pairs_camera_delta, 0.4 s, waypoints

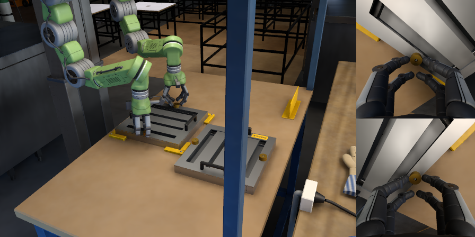R -139 50 1262, -2 87 49, 24 47 -85, 26, tips 18 -21 147, 18 21 147, -18 8 143, -18 -11 143. L -10 -77 1469, 4 83 55, -99 13 -11, 25, tips 19 21 146, 18 -20 146, -18 -10 143, -18 9 143. Base. Camera 709, -5 -87 -49

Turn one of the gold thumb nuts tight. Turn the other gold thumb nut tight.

R: position x=+0 y=+0 z=-1 rotation rx=-0.1 ry=-3.4 rz=-1.9 grip=+5 thumb thumb_x=+0 thumb_y=-3 thumb_z=+0 index index_x=+0 index_y=+3 index_z=-1 middle middle_x=+0 middle_y=+14 middle_z=+3 ring ring_x=+0 ring_y=-12 ring_z=+3 | L: position x=-1 y=+0 z=+0 rotation rx=-0.1 ry=-3.2 rz=-1.8 grip=+5 thumb thumb_x=+0 thumb_y=+1 thumb_z=+1 index index_x=+0 index_y=-3 index_z=+0 middle middle_x=+0 middle_y=-12 middle_z=+3 ring ring_x=+0 ring_y=+12 ring_z=+3 | base forward=+0 left=+0 turn_left=+0.0
